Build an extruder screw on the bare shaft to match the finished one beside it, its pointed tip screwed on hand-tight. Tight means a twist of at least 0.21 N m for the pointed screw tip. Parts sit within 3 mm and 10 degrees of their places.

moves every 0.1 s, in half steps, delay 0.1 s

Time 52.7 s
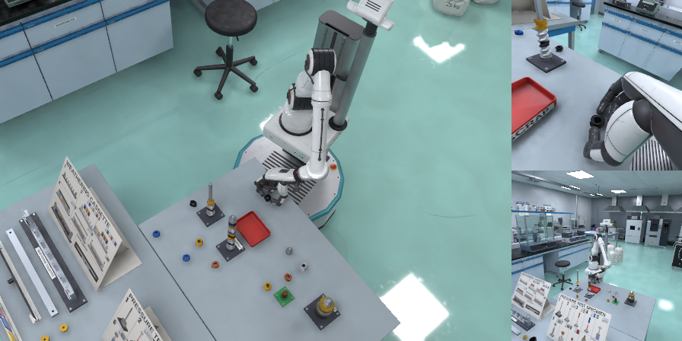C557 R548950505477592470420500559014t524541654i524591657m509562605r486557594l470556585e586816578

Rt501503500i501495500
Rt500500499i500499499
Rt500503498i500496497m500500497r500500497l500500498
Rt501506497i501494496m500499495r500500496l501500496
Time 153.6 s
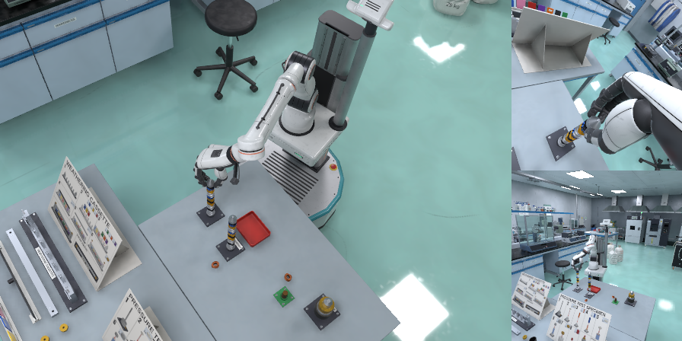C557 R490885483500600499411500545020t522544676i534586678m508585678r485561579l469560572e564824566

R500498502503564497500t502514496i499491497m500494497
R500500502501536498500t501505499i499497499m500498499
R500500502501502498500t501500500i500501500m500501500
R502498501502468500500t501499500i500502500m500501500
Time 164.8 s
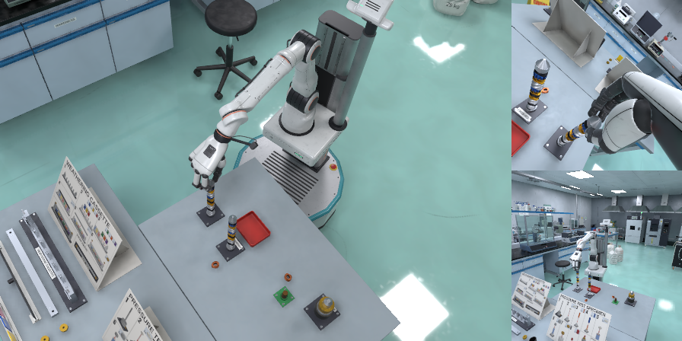C557 R490885483501600499426500433020t522546676i534588678m509587677r486560579l469559572e572813593

R500498500502562501500
R500498500502574501500
R500498500502586501500
R500498500502588501500
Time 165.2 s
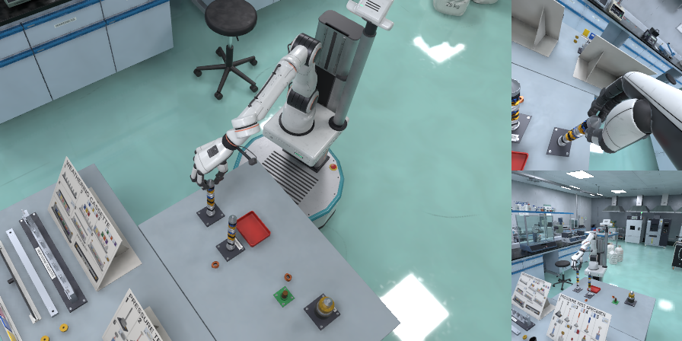C557 R490885483501600499404500470020t522546676i534587678m509587677r485561579l469559572e572814588

R500498500504586501500
R500498500504584499500
R499498502504580499500
R499498502504574499500
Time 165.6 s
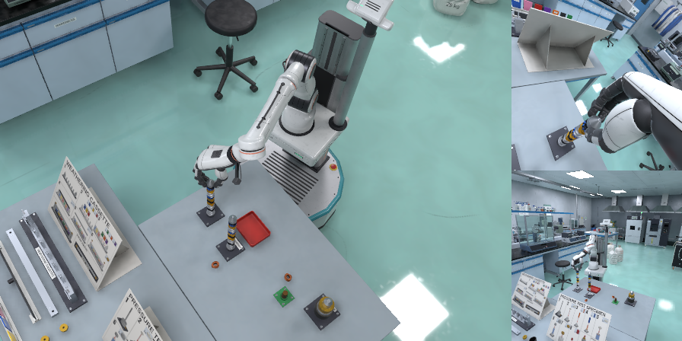C557 R490885483500600499406500535020t521546676i534587678m509587677r485561579l469559572e566820572

R499498502503566497500t502516495
R499498502501544498500t501507498i499497499m500497499
R500500502502512500500t500499500i500501500m500501500
R501498504502478500500
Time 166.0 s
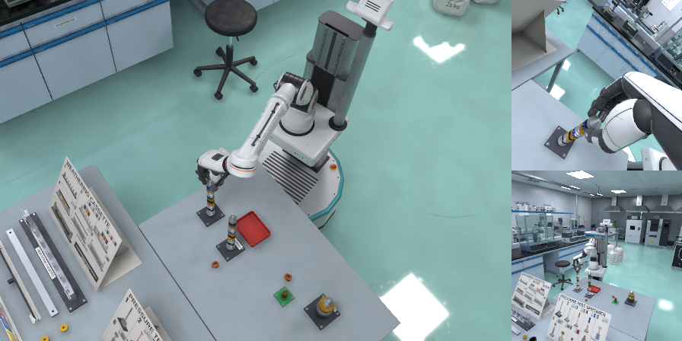C557 R490885483499600499433500574021t521545677i534587678m509588677r485561579l469559572e559832556

R501498504502448500500t500499500i500502500m500502500
R501498504500432500500t500498500i500502500m500502500
R501498504498426500500t499498500i500503500m500504500
R501496504498420500500t499492500i500507500m500507500r500499502l500499502
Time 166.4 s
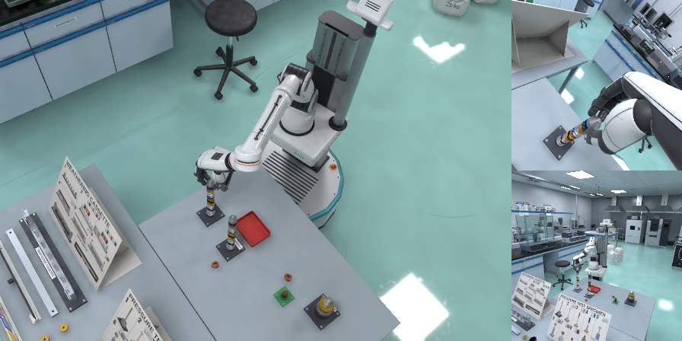C557 R490885483500600501413500549026t522543677i534590678m509590677r485561579l469559572e564824565

R501496504498416500500t499494500r500497509l501497508
R501496504496414501500t500496500r500498507l501498506
R501496504496416501500l502497505
R501494504496422501500r501498505l501498504
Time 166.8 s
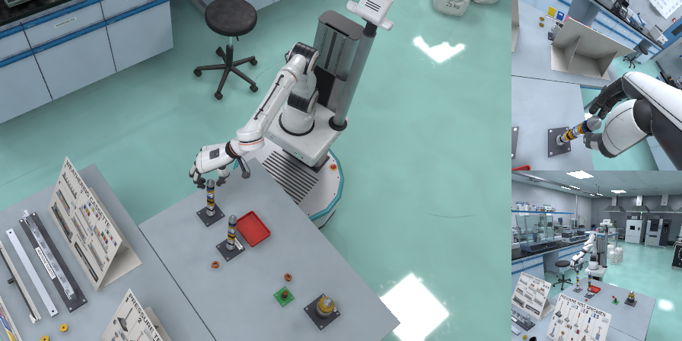C557 R490885483501600502401501487039t521536677i534596678m509596677r485558586l469556578e570815583

R501496504496428501500
R499496504496436499500r500499504
R499496504496444499500r500500503l501501502
R499496504496448499500
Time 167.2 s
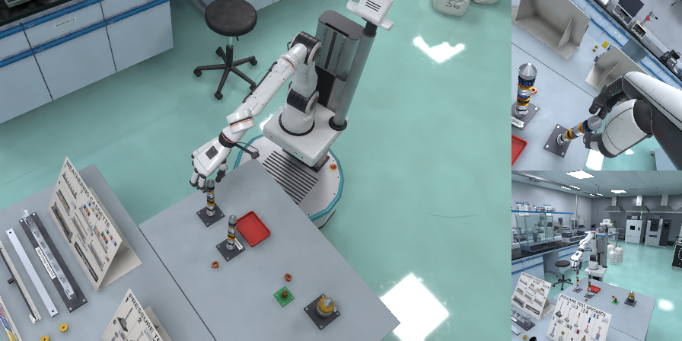C557 R490885483500600502422502437040t521536677i534597678m509596677r486556591l470554582e572813592

R499496502496450499500r500501502l500501502
R499496502498450499500
R499498502498448499500
R499498502498446499500
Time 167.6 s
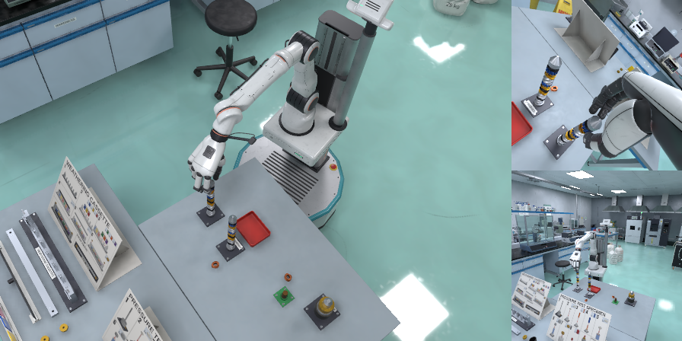C557 R490885483500600501452501412040t521536677i534597678m509596677r486557594l470556584e569813592

R499498502498444499500
R499498502498440499500
R500498500500434498500
R500498500500432498500
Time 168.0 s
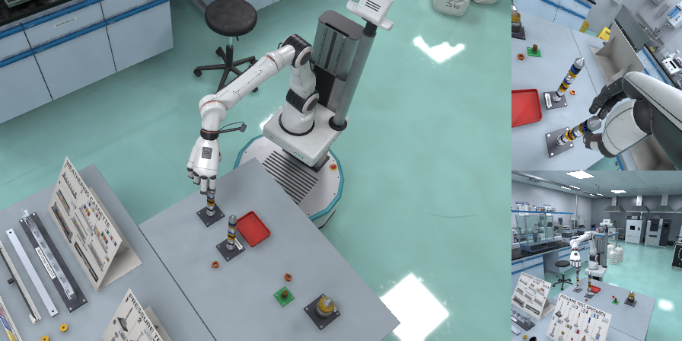C557 R490885483499600500493500400040t521536677i534597678m509596677r486557594l470556585e562815588

R499498502500426498500
R499498502501422498500t500504500i500497500m500498501
R500500500501424496500t500506500i500495500m500496501
R500500500501430496500t500506500i500495500m500495500
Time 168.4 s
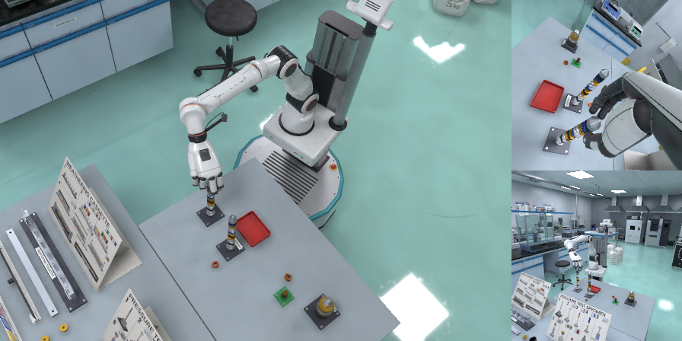C557 R489885483498600500553501415036t521538677i534595678m509595678r486557594l470556585e545827575

R500500502501456496500t500505500i500495500m500494500
Rt500505500i500495500m500494500
R502498501503498497500t500505500i500495500m500495500
Rt500500499i500495500m500494500
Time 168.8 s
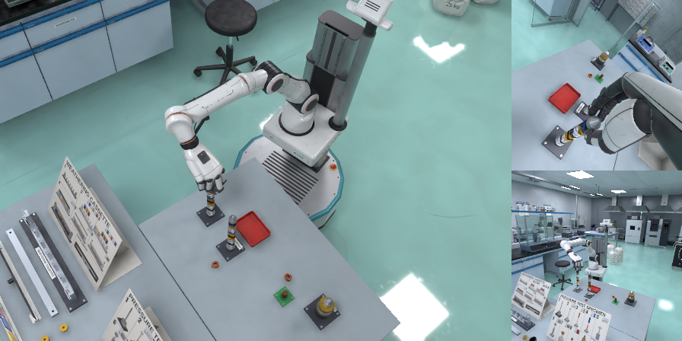C557 R489885483500600499573500432024t521543677i534588678m509588678r486557594l470556585e539833570

Rt501504499i499499500m500498499
R501500504500500500500t501511497i499497499m500496498r500500497l501500498
Rt502519495i499494498m500494497r500500496l501500496
R500498502t502520494i499492497m500492496r500500496
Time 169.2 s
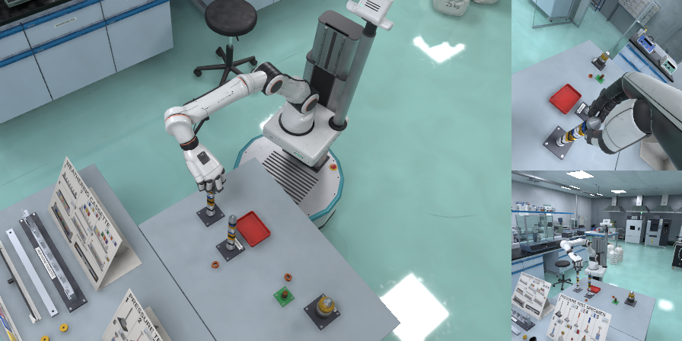C557 R489885483500600500573500432022t521544677i534587678m509587678r486557593l470556584e539833570

Rt502519495r500500496l501501496
R502498501500502500500i498492497r500500496l501501496
R502498501500516500500r500500496
R502498501500534500500r499501496l500501497
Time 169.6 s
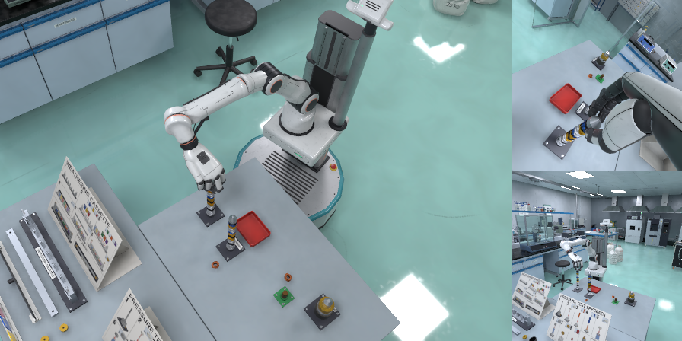C557 R489885483500600500572500430020t521545677i534587678m509587678r486557587l470557578e540832571

R502498501500554500500r499501496l500501497
R502498501499568502500
R503498503497574503500r500501497l500501497
R503498503497574503500
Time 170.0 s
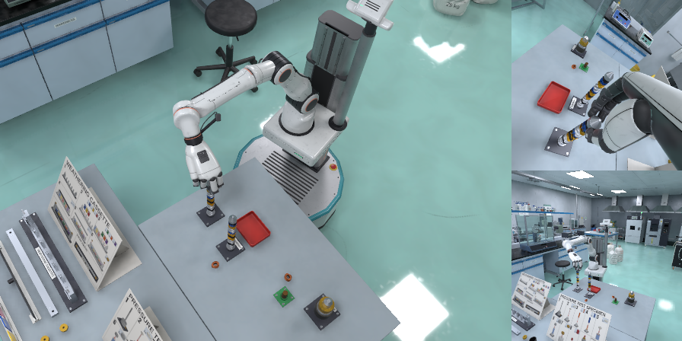C557 R489885483501600501543501410020t521545677i533587678m509587677r486557583l470558575e548824578

R502498501499570502500
R502498501499566502500m499491497r499502498l500501499
R502498501497560503500
R502498501499558502500
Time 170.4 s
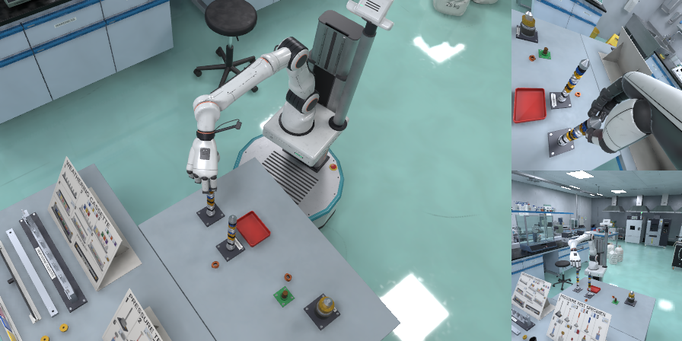C557 R490885483502600501486501401020t520546677i533587678m509587678r486559580l469559573e564815589

R502498501499554504500r500502499
R500498502499550504500
R500498502500548502500
R500498502500548502500
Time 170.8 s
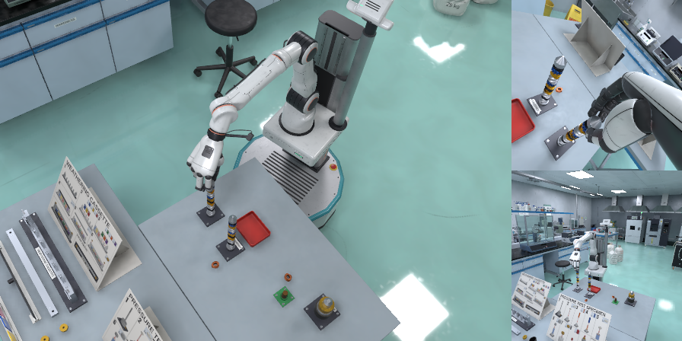C557 R490885483501600500452500412020t520546677i534587678m508587678r486561579l469560572e569813592

R502498501500550502500
R502498501500552502500
R500498502502558501500
R500498502502564501500
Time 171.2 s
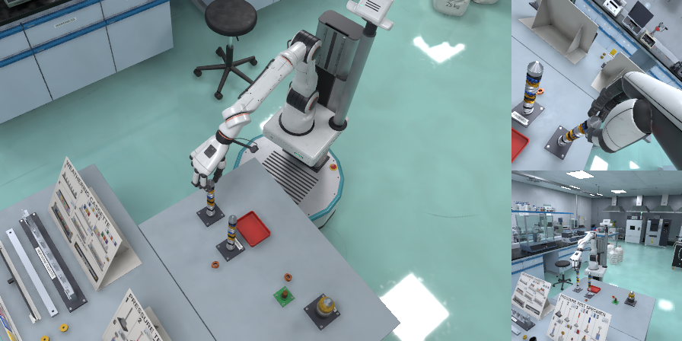C557 R490885483501600499423500436020t521546677i534587678m508587678r486561579l469560572e572813593

R500498502502574501500
R500498502502586501500
R500498500502588501500
R500498500504586501500
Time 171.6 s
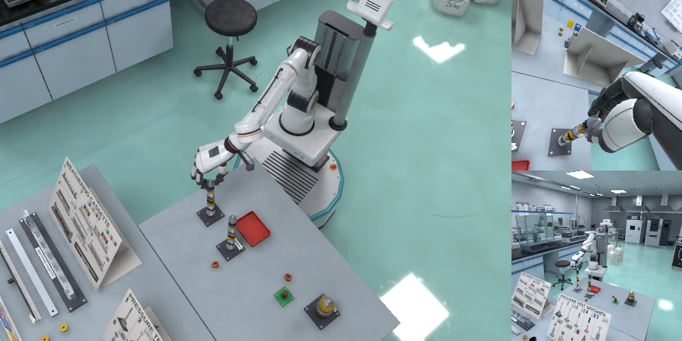C557 R490885483500600499400500496020t521546677i534588678m508587678r486561579l469560572e570816581

R500498502504582499500
R499498502504578499500
R499498502503572497500
R499498502501568498500t501517495m500492497
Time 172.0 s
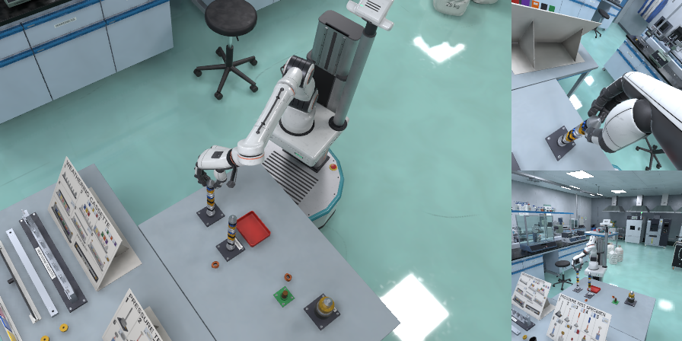C557 R490885483499600499416500554020t521546677i534588678m508587678r486561579l469560572e563826563

R499498502501544498500t501508498i499496499m500496499
R500500502501512498500t501500500i500501500m500500499
R501498504502478500500t501499500m500501500
R501498504502448500500t501499500i500502500m500502500
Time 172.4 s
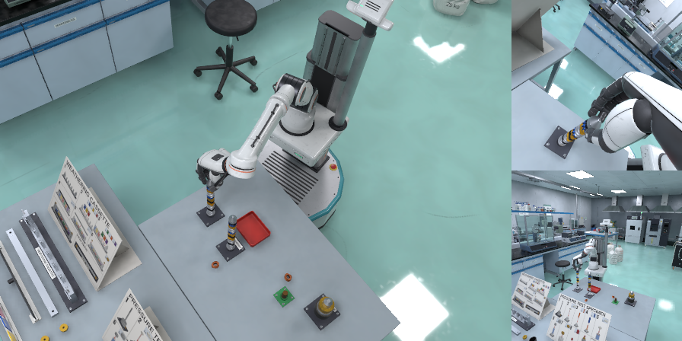C557 R490885483500600499430500572022t521544677i534588678m508587678r486561579l469560572e560830558

R501498504502432500500t500498500i500502500m500502500
R501498504500424500500t499497500i500503500m500503500
R501498504498418500500t499492499i500507500m500508500r500499502l500500503
R501496504496412501500t499494499i500505500r500497509l501497507
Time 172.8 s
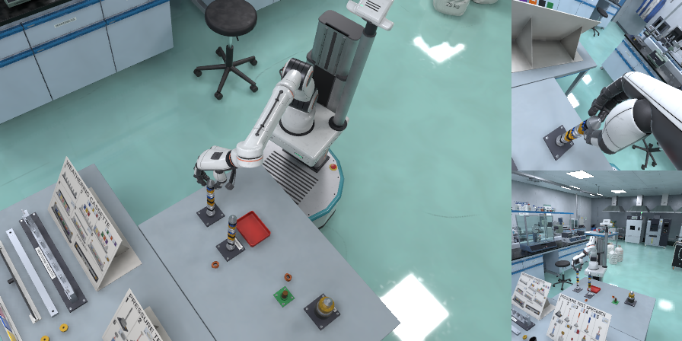C557 R490885483500600502404500528029t522541677i534592678m508591678r486561579l469560572e567819574

R501496504496410501500r500498506l500498505
R501496504496416501500i500501500m501501500r500496506l501498507
R501496504496422499500r500497505l501498505
R501496504496430499500
